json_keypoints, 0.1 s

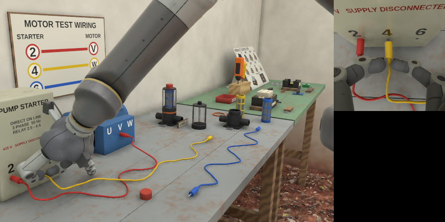R 660 462 46, 63 15 -76, 10 -99 -11, 7, tips 0 -18 158, 30 120 162, 0 13 161, -30 120 162. Base. Camera 21 794 372, 62 -75 -25, -77 -64 1
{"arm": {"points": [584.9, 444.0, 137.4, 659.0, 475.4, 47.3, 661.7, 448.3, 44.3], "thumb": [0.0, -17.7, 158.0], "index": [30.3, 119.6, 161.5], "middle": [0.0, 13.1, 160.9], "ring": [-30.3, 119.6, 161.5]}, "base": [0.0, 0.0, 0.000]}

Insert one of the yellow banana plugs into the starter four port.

{"arm": {"points": [585.1, 444.4, 131.3, 659.4, 472.0, 40.6, 661.4, 452.2, 38.5], "thumb": [0.0, -12.7, 158.0], "index": [30.3, 124.6, 157.2], "middle": [0.0, 7.1, 159.9], "ring": [-30.3, 125.0, 157.1]}}
